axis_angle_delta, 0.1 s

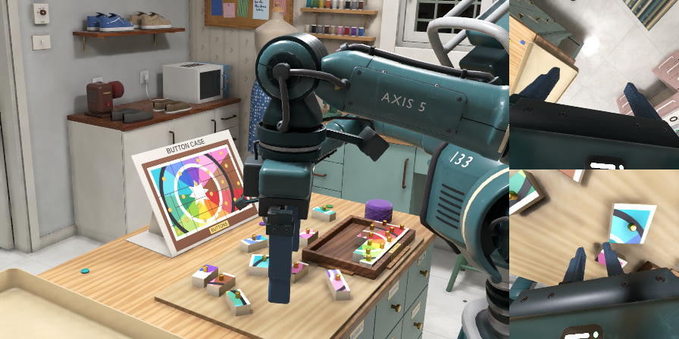R 456 -279 949, -1 0 -100, 30 -96 0, 31. L 372 451 1290, 0 0 -100, 0 100 0, 110. Base. Camera 328 1016 1569, 13 -95 -30, -99 -15 2

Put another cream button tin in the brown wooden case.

right position: 6.0 2.7 0.0; rotation: 0.07 -0.98 -0.20 0.5
left position: 0.0 0.0 0.0
base: 0.0 0.0 0.0
